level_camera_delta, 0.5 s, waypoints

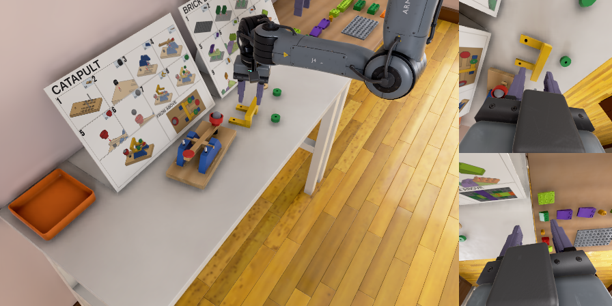R 261 644 1296, 0 100 0, 49 0 87, 60. L 63 694 855, -1 100 -2, 98 1 -20, 40. Base. Camera 782, 0 73 68, 100 -1 0

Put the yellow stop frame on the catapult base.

R500500500 L512504506503518498500
